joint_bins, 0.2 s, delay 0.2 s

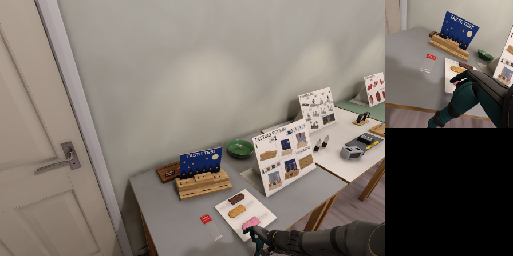R joints 72 34 37 133 79 19 -114, 395 -83 46, -2 35 -94, 100 6 0, 60, tips 13 -10 103, 13 88 104, 5 37 63. Torso joints 541. Base. Head -4 30. Camera 29 151 758, 86 -6 -50, -7 -100 0

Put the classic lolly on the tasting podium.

128 128 128 128 128 128 128 192 128 128 128 128 128 128 128 128 128 128 143 88 150 128 128
